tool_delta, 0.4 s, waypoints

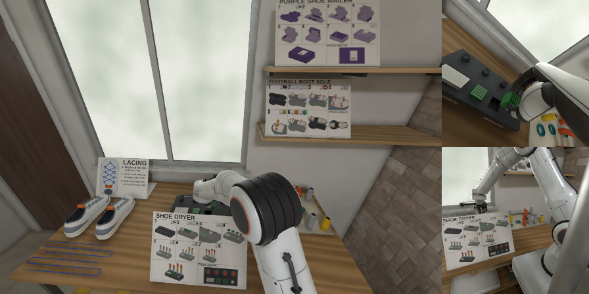R -56 705 668, 10 99 12, 7 -12 99, 35, tips 22 38 176, 33 95 178, 9 95 178, -15 60 79, -31 59 72. Base. Camera 853, 0 46 89, 100 0 0

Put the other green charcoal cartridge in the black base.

R525493528499501498485t501514497i499493498m500494498r500500500l501500500 B500500500
